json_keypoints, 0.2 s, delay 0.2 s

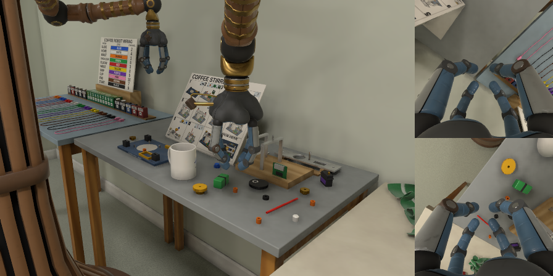R 319 -475 134, 0 0 -100, 100 -7 0, 36, tips 0 -28 179, 28 0 179, 0 28 179, -28 0 179. L 637 305 267, 0 0 -100, -100 6 0, 42, tips 0 31 179, 31 0 179, 0 -31 179, -31 0 179. Base. Camera -281 -1000 452, 66 68 -31, 72 -69 1
{"right": {"points": [319.1, -474.9, 254.1, 291.5, -472.9, 134.0, 347.4, -476.6, 134.2], "thumb": [0.0, -27.9, 179.0], "index": [27.9, 0.1, 178.9], "middle": [-0.2, 27.8, 179.2], "ring": [-28.2, -0.1, 178.7]}, "left": {"points": [637.2, 305.5, 387.3, 606.3, 307.1, 267.3, 668.0, 303.7, 267.3], "thumb": [0.0, 30.7, 178.7], "index": [30.7, 0.0, 178.6], "middle": [0.0, -30.6, 178.5], "ring": [-30.7, 0.0, 178.6]}, "base": [0.0, 0.0, 0.000]}

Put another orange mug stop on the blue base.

{"right": {"points": [311.5, -561.0, 229.4, 283.8, -556.5, 109.4, 339.1, -566.6, 109.5], "index": [27.7, 0.1, 178.9], "middle": [-0.2, 27.9, 179.1], "ring": [-27.5, -0.2, 178.7]}, "left": {"points": [637.4, 305.5, 387.3, 606.3, 307.1, 267.3, 668.3, 303.7, 267.3], "thumb": [0.0, 31.3, 179.1], "index": [31.2, 0.0, 178.5], "middle": [0.0, -31.2, 178.5], "ring": [-31.2, 0.0, 178.5]}, "base": [0.2, 0.0, 0.000]}
